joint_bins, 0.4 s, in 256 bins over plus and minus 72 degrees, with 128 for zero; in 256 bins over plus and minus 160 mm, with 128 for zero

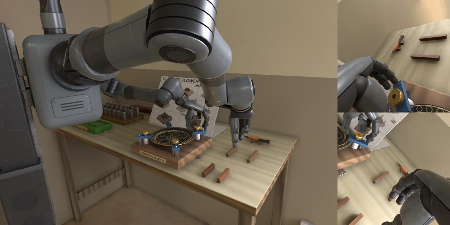R joints 71 96 -94 124 74 -25 17, 528 -283 144, 0 -1 -100, 82 57 0, 44, tips 16 16 123, 26 77 124, 6 77 125, -13 40 66. L joints 46 35 -65 106 21 -72 64, 566 -16 101, 4 0 -100, -96 27 -3, 57, tips 16 -10 123, 27 -83 125, 6 -83 125, -13 -41 66. Torso joints 684. Base. Camera -27 -775 469, 48 82 -29, 85 -52 -4

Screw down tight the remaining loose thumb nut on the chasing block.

128 128 128 128 129 128 127 118 128 128 128 128 128 128 128 128 128 128 128 128 134 118 128 115 133 128 126 150 128 128 128 128 128 128 128 128 128 128 128 128 128 128 128 128
